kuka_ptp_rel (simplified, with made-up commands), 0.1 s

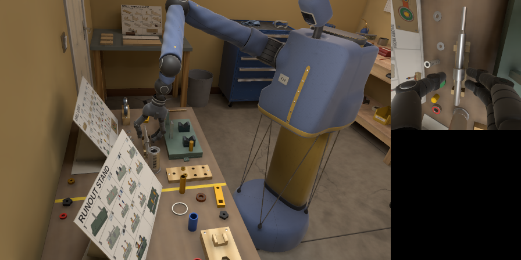R joints 117 33 -127 103 -65 2 0, 842 -240 69, 23 -11 -97, -89 38 -26, 42, tips 0 -33 177, 15 32 178, -15 31 178. Torso joints 599. Base. Camera 1386 780 845, -53 -65 -53, -80 59 8

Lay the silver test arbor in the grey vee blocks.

PTP_REL {A1 -0.61, A2 -0.05, A3 -0.07, A4 -0.06, A5 0.31, A6 -0.55, A7 0.06}
GRIP(42.4)
